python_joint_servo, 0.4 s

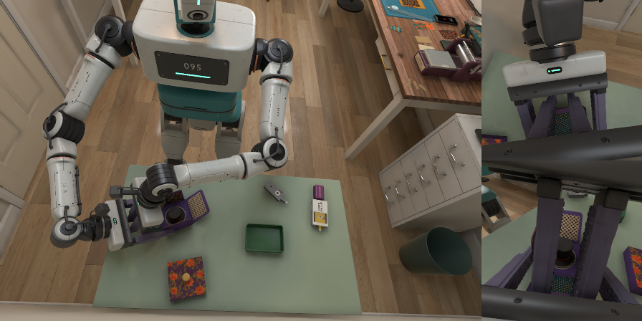R joints 63 23 -60 53 -61 92 -93, 496 -48 35, -39 77 -50, 90 45 0, 96. L joints 74 3 -70 75 -112 75 3, 537 -130 62, 20 -42 -88, -90 -44 0, 20. Torso joints 305. Base. Camera 730 111 861, -49 7 -87, -6 99 11
right.servo_j([1.094, 0.410, -1.050, 0.917, -1.059, 1.608, -1.627])
right.gripper.move(0.096)
left.servo_j([1.288, 0.057, -1.223, 1.310, -1.956, 1.317, 0.045])
left.gripper.move(0.020)
torso.move(0.305)
base.move(0.000, 0.000, 0.000)

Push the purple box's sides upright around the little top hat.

left.servo_j([1.285, 0.119, -1.214, 1.401, -1.949, 1.338, 0.071])
